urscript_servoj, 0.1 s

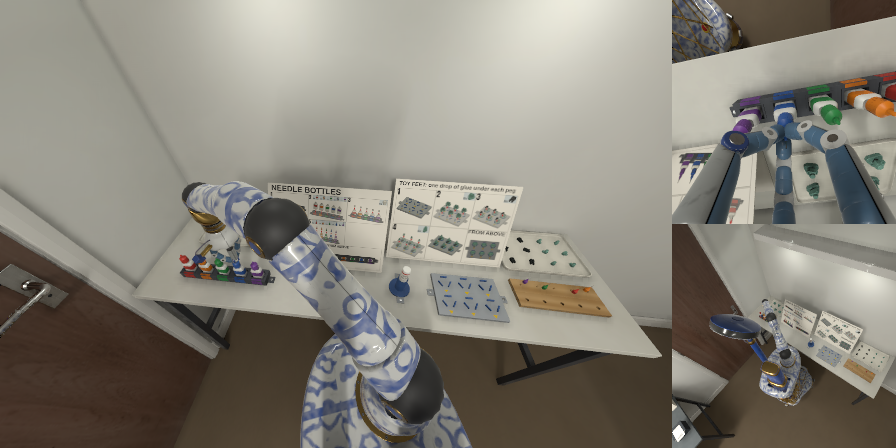R joints -41 46 -1 68 2 67 8, 494 378 901, -2 1 -100, 85 52 -2, 2, tips 0 -7 145, 9 4 145, -9 5 145. Torso joints 482. Base. Camera 19 135 1507, 67 -14 -73, -20 -98 0
servoj([-0.7176, 0.8033, -0.0188, 1.1849, 0.0359, 1.1657, 0.1386])
rq_move(252)
set_thumb([0.000, -0.007, 0.145])
set_index([0.009, 0.004, 0.145])
set_middle([-0.009, 0.005, 0.145])
set_torso([0.482])
set_base([0.000, 0.000, 0.0000])

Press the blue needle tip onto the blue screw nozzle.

servoj([-0.7165, 0.7942, -0.0186, 1.1750, 0.0353, 1.1858, 0.1387])
rq_move(255)
set_thumb([0.000, -0.003, 0.143])
set_index([0.004, 0.002, 0.143])
set_middle([-0.002, 0.003, 0.142])
set_base([0.000, 0.000, 0.0001])
